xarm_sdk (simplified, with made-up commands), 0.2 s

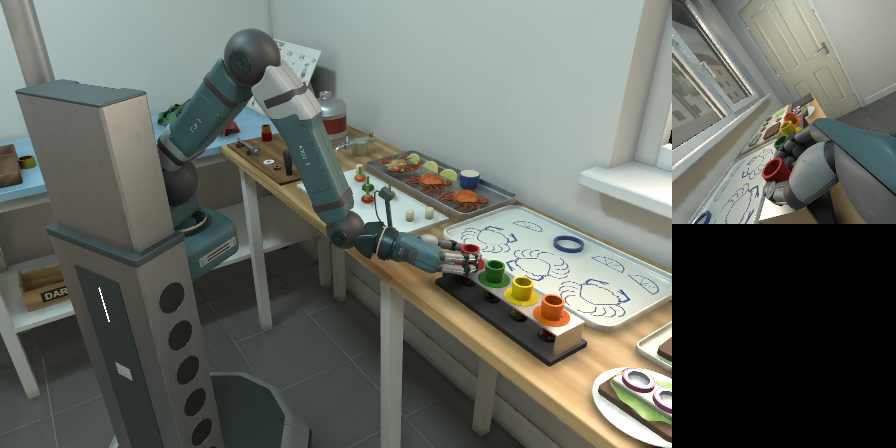R 220 -598 78, 74 -63 -24, -65 -76 -2, 30, tips 16 22 124, 23 67 126, 6 66 125. Base. Camera -632 -863 605, 74 48 -46, 53 -85 -4
arm.set_servo_cartesian([220.4, -598.4, 77.6, -175.6, -75.9, -44.9])
arm.set_gripper_position(262)
arm.move_thumb(15.7, 22.0, 124.1)
arm.move_index(23.5, 67.1, 125.5)
arm.move_middle(6.4, 66.2, 125.4)
base.move(0.0, 0.0, 0.0)

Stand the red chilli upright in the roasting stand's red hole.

arm.set_servo_cartesian([220.4, -598.4, 79.5, -175.5, -75.9, -44.9])
arm.set_gripper_position(333)
arm.move_thumb(15.9, 18.3, 124.1)
arm.move_index(23.5, 72.2, 125.5)
arm.move_middle(6.4, 71.1, 125.4)
